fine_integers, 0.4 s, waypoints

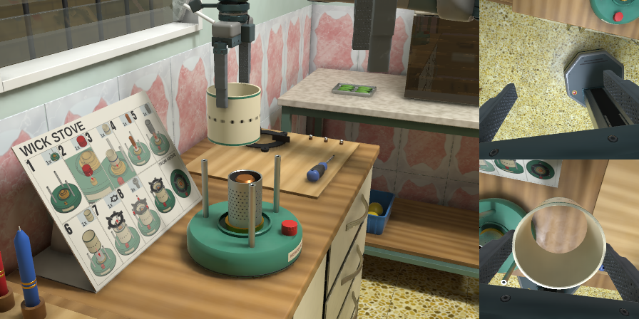R 647 -196 1125, 0 0 -100, -31 -95 0, 121. L 435 274 1318, 0 0 -100, 0 -100 0, 128. Base. Camera 563 993 1455, 6 -92 -38, -100 -6 0
64741,-19605,112489,30977,-4958,27,12129,43544,27351,131810,-31405,-9,42,12800,0,0,0

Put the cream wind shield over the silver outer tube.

61636,-2585,119453,31009,-4925,13,11449,43546,27416,131843,-31410,-7,26,12800,-13,3,4
